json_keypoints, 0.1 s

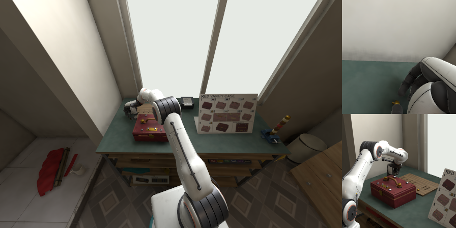R 797 254 16, -15 23 -96, 79 62 2, 9, tips 24 45 155, 25 89 157, 9 62 105, -14 57 94, -30 55 85. Base. Camera 22 132 708, 70 -22 -68, -30 -95 0
{"arm": {"points": [815.5, 226.2, 131.5, 786.0, 244.6, 15.7, 808.6, 262.4, 16.4], "thumb": [24.4, 45.1, 154.6], "index": [25.3, 88.9, 156.7], "middle": [8.6, 61.6, 105.2], "ring": [-13.7, 57.3, 94.0], "little": [-30.4, 55.5, 84.6]}, "base": [0.0, 0.0, 0.000]}

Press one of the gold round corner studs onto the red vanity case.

{"arm": {"points": [816.1, 226.0, 123.2, 786.9, 244.5, 7.4, 809.2, 262.1, 8.1], "thumb": [24.5, 45.2, 154.6], "index": [24.9, 88.3, 156.7], "middle": [8.3, 61.8, 105.3], "ring": [-13.7, 57.3, 93.3], "little": [-30.0, 55.0, 84.2]}}
